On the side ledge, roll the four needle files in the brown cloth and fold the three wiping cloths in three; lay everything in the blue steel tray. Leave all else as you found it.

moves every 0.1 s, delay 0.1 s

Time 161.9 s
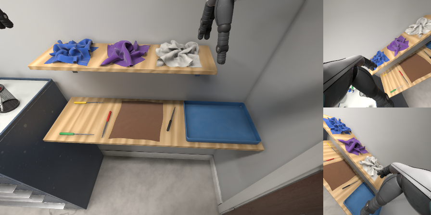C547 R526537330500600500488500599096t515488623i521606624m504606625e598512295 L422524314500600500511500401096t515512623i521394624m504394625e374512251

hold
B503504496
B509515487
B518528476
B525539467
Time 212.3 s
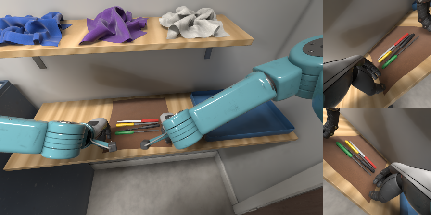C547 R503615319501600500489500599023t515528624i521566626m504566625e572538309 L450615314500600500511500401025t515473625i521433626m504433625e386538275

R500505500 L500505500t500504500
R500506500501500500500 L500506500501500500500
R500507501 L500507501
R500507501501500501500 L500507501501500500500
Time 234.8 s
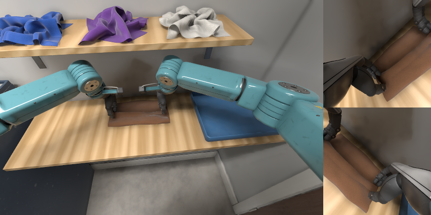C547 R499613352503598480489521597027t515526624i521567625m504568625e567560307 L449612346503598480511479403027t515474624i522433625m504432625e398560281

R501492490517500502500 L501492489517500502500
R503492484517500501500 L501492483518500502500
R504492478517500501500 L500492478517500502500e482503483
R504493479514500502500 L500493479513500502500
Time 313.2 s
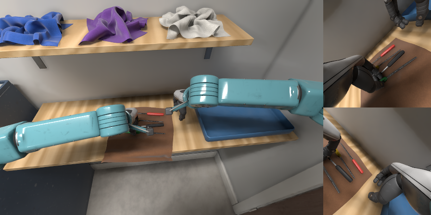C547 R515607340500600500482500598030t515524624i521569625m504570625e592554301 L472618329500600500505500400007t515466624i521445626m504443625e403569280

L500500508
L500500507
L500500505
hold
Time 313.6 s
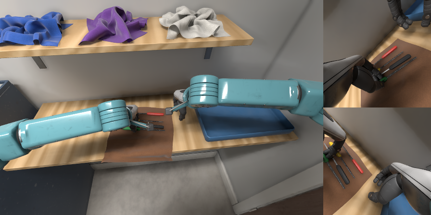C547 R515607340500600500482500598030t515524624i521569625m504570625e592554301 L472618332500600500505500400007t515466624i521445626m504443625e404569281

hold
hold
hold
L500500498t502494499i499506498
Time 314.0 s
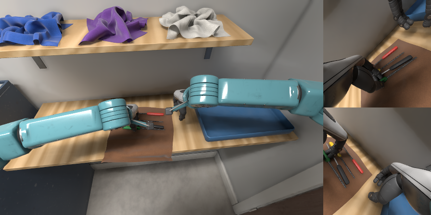C547 R515607340500600500482500598030t515524624i521569625m504570625e592554301 L472618333500600500505500400007t515466624i521446626m504443625e404569281

L500500497t501497499i500503499m500500499
L500500496t500501500i500499500m500499500
L500500496
Lt500502500i500498500m500498501
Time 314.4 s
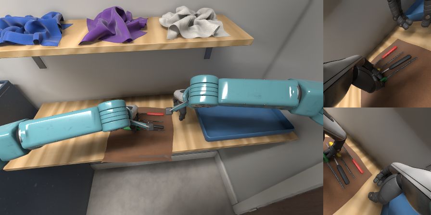C547 R515607340500600500482500598030t515524624i521569625m504570625e592554301 L472618332500600500505500400008t515466625i521445626m504443625e404569280

Lt500502500i500498500m500497500
Lt500504500i500495500m500495500
Lt500505500i500490500m500494500
Lt501503500i500492500
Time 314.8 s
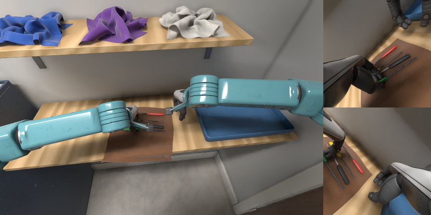C547 R515607340500600500482500598030t515524624i521569625m504570625e592554301 L472618331500600500505500400013t514469625i522442626m504439625e404569280

hold
hold
L500495500
R499500501 L500491500
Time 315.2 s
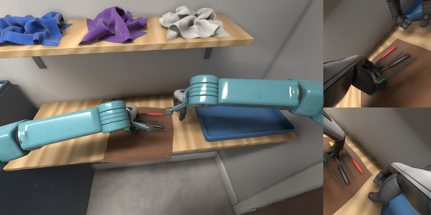C547 R515607340500600500482500598030t515524624i521569625m504570625e592554301 L472618331500600500505500400023t515472625i522434626m504435625e404569280

R498500503 L500488500e499491504
R497500504 L499488501
R495501506500502500500 L493489506500501500500
R493502508500505500500 L485492512
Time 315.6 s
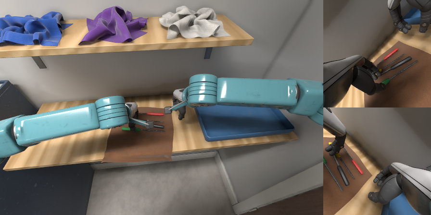C547 R515607341500600500482500598030t515524624i521569625m504570625e591554301 L472613331500600500505500400023t515472625i522434626m504435625e403566281

R490504511500506500500 L474495521500502501500
R488505514500506500500 L467497529
R488506515500506500500 L468498531500501500500
R489507515500506500500 L473501528
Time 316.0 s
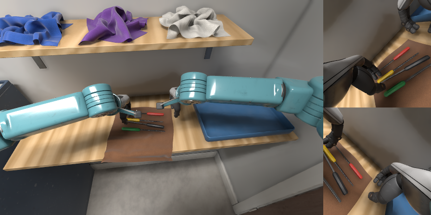C547 R511608345500600499489501599030t515524624i521569625m504570625e585555304 L462611339499600500502500400023t515472625i522434626m504435625e398563280

R490510514500505500500 L479505525500501500500
R491512514500504500500 L483508522
R494511511500503500500 L489509516499500500500
R496508507500502500500 L494507511
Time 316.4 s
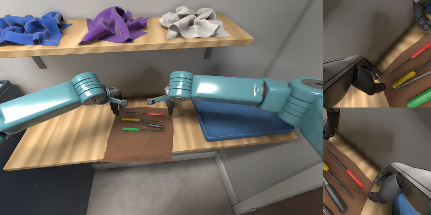C547 R507612351500600499496501600030t515524624i521569625m504570625e577558305 L454612349499600499501499400023t515472625i522434626m504435625e397562279

R498504504 L498504506e501498501
hold
hold
hold
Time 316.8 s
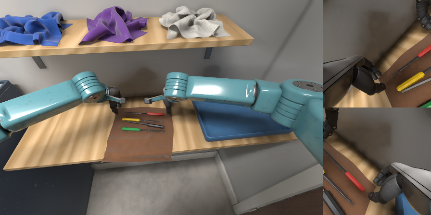C547 R505614354500600499499501600030t515524624i521569625m504570625e575559306 L451615353499600498501498400023t515472625i522434626m504435625e397562279

hold
R500502500t500499500i500501500 L501502500t500501500i500499499m500498500
R500504500 L501504500t500504500i500496499m500495500
R500506499 L502506501
R500506499 L502506501
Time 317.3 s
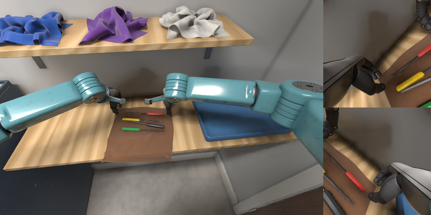C547 R505615354500600499499501600031t515524624i521570625m504570625e575559306 L451615353499600499501499400025t515473625i522433625m504433625e398562279

R500507499 L502507501
R500507499 L502507501
R500506499 L502506501
R500504500 L502504501
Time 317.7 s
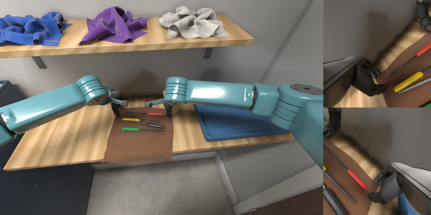C547 R505618353500600499499501600032t515523624i521570625m504570625e575561305 L452618354499600499501499400031t515476625i522430625m504430625e399564280

R500502500 L501503500
hold
Li499499501
L500502500500500500500
Lm501500501
Rt500503500i500498500m500498500 Lt500496500i500502500m501502500
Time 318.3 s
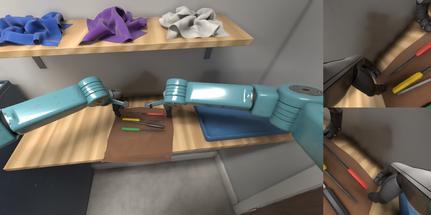C547 R505619353500600499499501600031t515523624i521570625m504570625e575561305 L453619354500600499502499400031t515476625i521431625m504430625e399564280

Rt500505500i500496500m500496500 Lt500494500i500505500m500505500
Lm500505500
Rt500504500i500496500m500496500 Lt500495500i500505500m500505500
Rt500504500i500496500m500496500 Lt500495500i500506500m500505500
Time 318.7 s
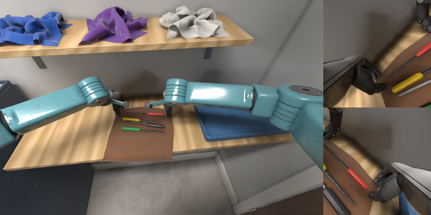C547 R505619353500600499499501600024t515527624i521567625m504566625e575561305 L453619354500600500502500400022t515471625i521435625m504435625e399564280

Rt500504500i500496500m500496500 Lt500495500m500505500
Rt500504500i500495500m500496500 Lt500495500i500506500m500505500
Rt500504500i500495500m500496500 Lt500495500i500506500m500505500
Rt500505500i500495500m500496500 Lt500494500i500506500m500505500
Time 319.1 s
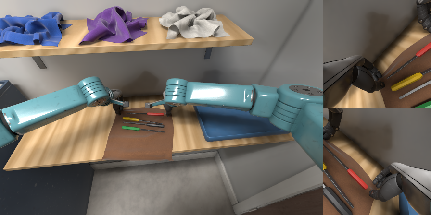C547 R505619353500600499499501600016t515531625i521563625m504562625e575561305 L453619354500600499502499400011t515466625i521441626m504440625e399564280

Rt500505500i500494500m500496500 Lt500494500i500506500m500505500
Rt500505500i500495500m500496500 Lt500494500i500506500m500505500
Rt500505500i500494500m500496500 Lt500494499i500506499m500505499
Rt500505500i500494500m500496501 Lt500492499i500507498m500506499
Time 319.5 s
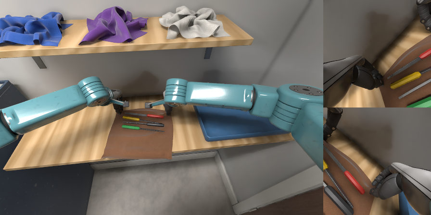C547 R505619353500600499499501600007t516535625i521557626m504557625e575561305 L453619354500600499502499400000t515461625i521447626m504446626e399564280

Rt500506499i500493499m500495500 Lt500495499m500506500
Rt500507500i500493499m500495500 Lt500497499i500503499
Rt499507499i500493498m500494499 Lt500491497i500506498m500503498
Rt499507500m500495500 Lt501480493i499513495m500505496
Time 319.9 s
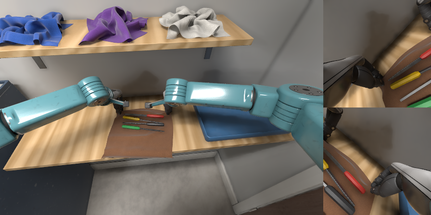C547 R505619353500600499499501600000t516539625i521552626m504552625e575561305 L453619354500600499502499400000t516462626i521447626m504449627e399564280

Rt500508497i499494498m500498499 Lt502471488i498519492m501507495
Rt502517493i498489496m501496498 Lt502469486i497520491m501509495
Rt503529487i497482491m501491495
Rt504529487i498480490m501490495
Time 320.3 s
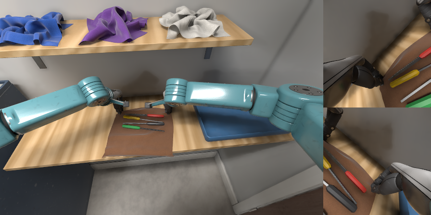C547 R505619353500600499499501600000t513543624i521550625m504548625e575561305 L453619354500600499502499400000t516460625i522448626m504452624e399564280

hold
hold
hold
Rt504528488
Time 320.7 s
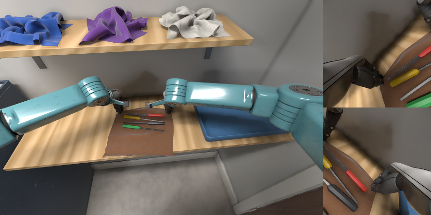C547 R505619353500600499499501600000t514544625i521549625m506548625e575561305 L453619354500600499502499400000t516460625i522448626m504452624e399564280

hold
hold
hold
hold
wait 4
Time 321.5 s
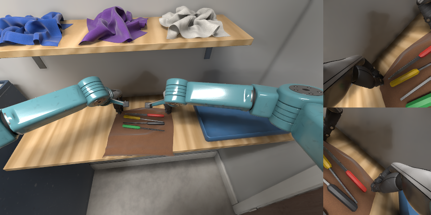C547 R505619353500600499499501600000t514545625i521549625m506548625e575561305 L453619354500600499502499400000t516460625i522448626m504452624e399564280

hold
R500500499 L500500499
R500497499e501495501 L500498498
R500494498 L500494498
R500491497 L500491497
R501491497 L500490497
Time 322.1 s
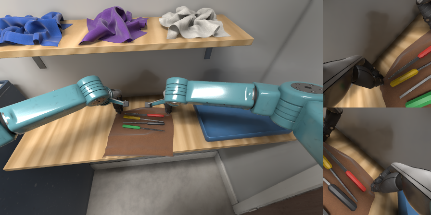C547 R505617352500600499499501600000t514544625i521549625m506548625e575560305 L453617353500600499501499400000t516460625i522448626m504452624e399564280

R501491497 L500491497
R500492497 L500493498
R500494498 L500495498
Rt501499499i500501500m498503500
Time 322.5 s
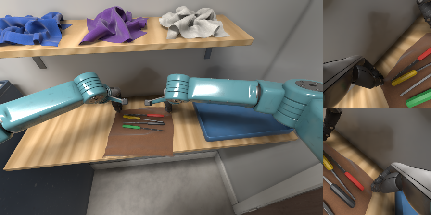C547 R505614351500600499499501600000t514544625i521549625m506548625e576558306 L453614352499600499502499400000t516460625i522448626m504452624e398562280

L500499500
hold
Rt501508496i499494497m499499499
Rt501507497i499495498
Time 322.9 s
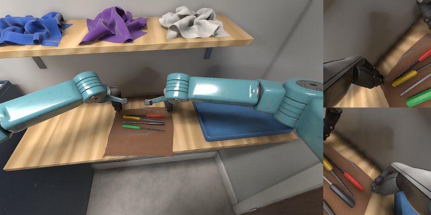C547 R505613351500600499499501600000t515543624i522552626m505550625e576558306 L453613352499600499502499400000t516460625i522448626m504452624e398562279

Rt501503499i500497499m499500500
hold
Rt501502499i500497499
Ri500498499
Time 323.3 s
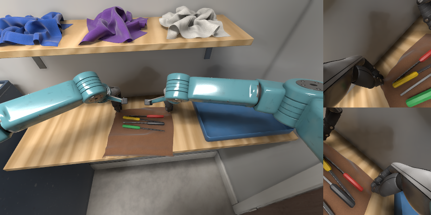C547 R505613351500600499499501600000t514543624i522551626m503550625e576558306 L453613352499600499502499400000t516460625i522448626m504452624e398562279

hold
Rm501500500
hold
hold
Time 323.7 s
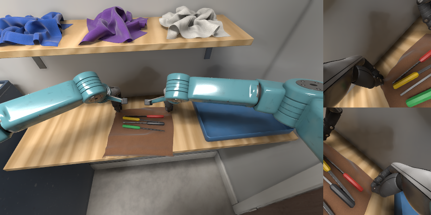C547 R505613351500600499499501600000t514543623i522551625m504550625e576558306 L453613352499600499502499400000t516460625i522448626m504452624e398562279

hold
hold
hold
R500497499501500500500t500502499 L500497499501500500500
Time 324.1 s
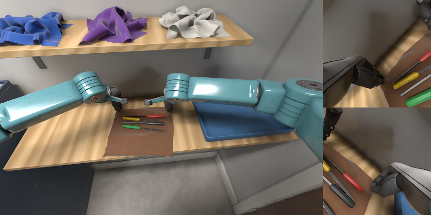C547 R505613351500600499499501600000t514543623i522551625m504550625e576558306 L453613352499600499501499400000t516460625i522448626m504452624e398562279

R500494498502500500500 L501494498502500500500
R500490497504500500500 L501490496503500500500
R500489495504500500500m500499500 L501489494504500500500
R501489494504500500500 L500489493504500500500
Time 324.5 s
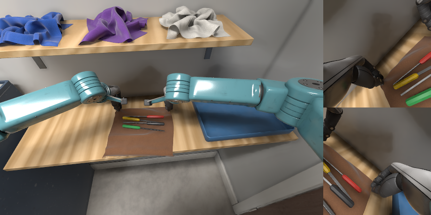C547 R505610350500600503499497600000t514543623i522551625m504550625e577557306 L453610351500600502501502400000t516460625i522448626m504452624e397562279

R501490493504500500500 L500490492504500500500
R500491492506500500500 L501491491506500500500
R500492491508500500500 L501492490508500500500e490499493
R500494489509500500500e503499500 L500494489509500500500
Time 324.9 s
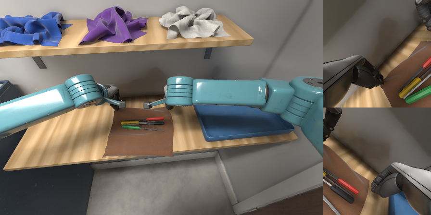C547 R506606347500599511499489599000t514543623i522551625m504549625e578557305 L453606347499599511501511401000t516460625i522448626m504452624e394561277

R500494488510500500500e501499500 L500494488510500500500
R499495490508500500500 L500496489508500500500
R499497493505500500500i500499500 L500497492505500500500
R500500497502500500500 L501499496
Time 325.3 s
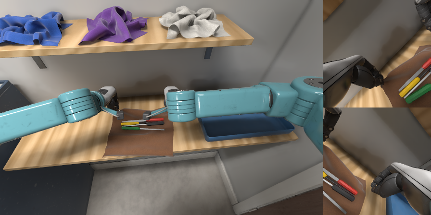C547 R505603343500597523499477597000t514543623i522551625m504549625e579556305 L454604343499597523501523403000t516460625i522448626m504453624e390562273

hold
R500500500
hold
Ri499498499
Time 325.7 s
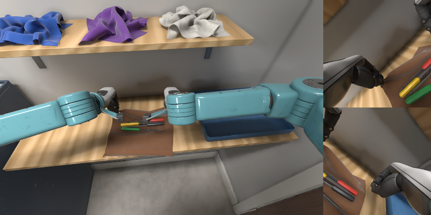C547 R506603343500597524499476597000t514543623i523552626m504549625e579557305 L454603343499597524501524403000t516460625i522448626m504453624e389562272

hold
hold
hold
hold
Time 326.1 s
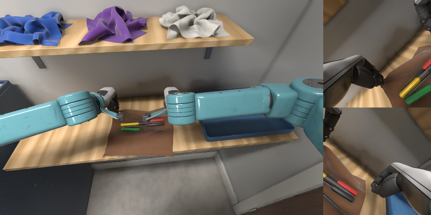C547 R505603343500597524499476597000t514543623i522551625m504549625e579557305 L454603343499597524501524403000t516460625i522448626m504453624e389562272

hold
hold
hold
hold
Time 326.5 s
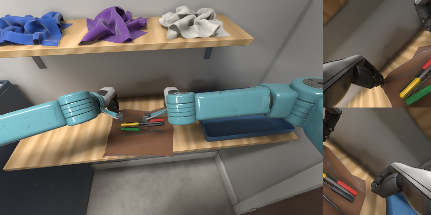C547 R505603343500597524499476597000t514543623i522551625m504549625e579557305 L454603343499597524501524403000t516460625i522448626m504453624e389562272

hold
R500501501500496500500
R500502503499492499500t500498500i500502501m500503501
R500502505498488499500t500487501i502513502m500510501
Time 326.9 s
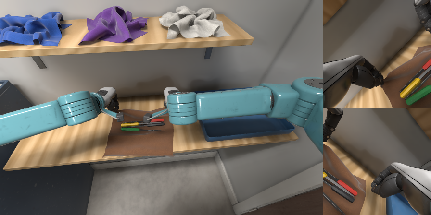C547 R505604343499597524495476597000t514543623i522551625m504549625e580557305 L454603343499597524501524403000t516460625i522448626m504453624e389562272

R499502506498485499500t499478501i502524502m500521501
R499502506498483499500t500478500i500521499m500517500
R499502505497482499500m500514500
R498502506497482499500t501494500m500508500e512490497
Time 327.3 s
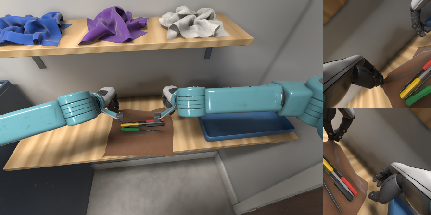C547 R505605345496598520473480594033t514522624i523573627m504568626e585555303 L454603343499597524501524403000t516460625i522448626m504453624e389562272

R498503506497483499500i499501500m500505500e509489498
R498503506497483499500
R497503505497483499500i499499500
R497502505498483499500t500501500
